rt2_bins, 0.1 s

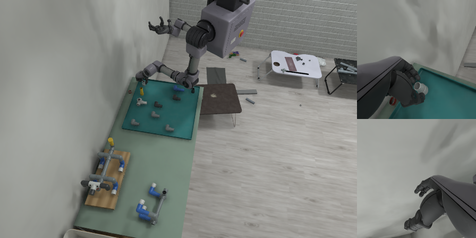R 565 -6 404, -1 44 90, 51 77 -37, 73, tips 15 3 125, 24 91 125, 5 90 125, -11 40 66, -27 38 59. L 473 261 44, 0 0 -100, -100 2 0, 34, tips 15 -21 124, 23 -70 126, 5 -71 125, -11 -40 66, -27 -38 59. Base. Camera -546 1147 1428, 34 -46 -82, -78 -63 3

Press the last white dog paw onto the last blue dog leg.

0 128 128 128 128 128 128 63 128 128 128 128 128 128 128 128 128 128 128 128 128 128 128 128 128 128 128 128 128 184 128 127 128 128 129 128 128 129 128 128 128 128 128 128 128 128 128 128
